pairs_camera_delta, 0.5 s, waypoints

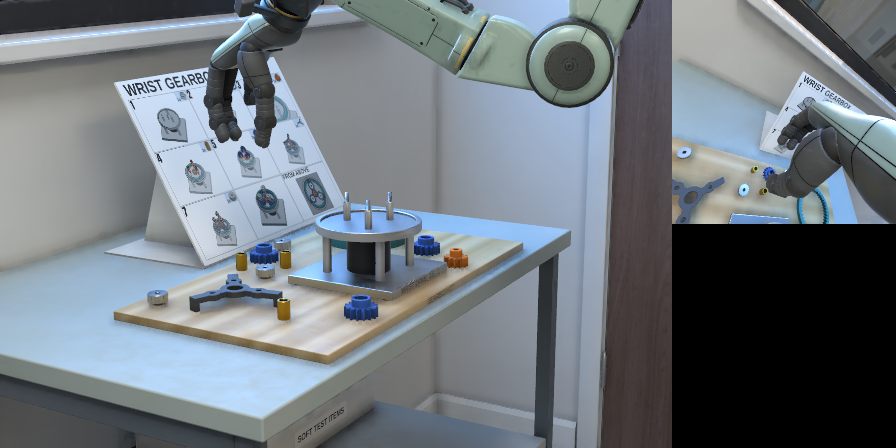R -123 -125 1507, 2 97 23, -67 -16 73, 53, tips 20 18 149, 30 89 150, 8 92 150, -13 48 80. Camera 451, -2 -97 -24

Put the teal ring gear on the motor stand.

position x=+64 y=+39 z=+118 rotation rx=+0.4 ry=+6.6 rz=+1.8 grip=-19 thumb thumb_x=+0 thumb_y=+10 thumb_z=+0 index index_x=+0 index_y=-11 index_z=+0 middle middle_x=+0 middle_y=-12 middle_z=+0 ring ring_x=+0 ring_y=+1 ring_z=-1
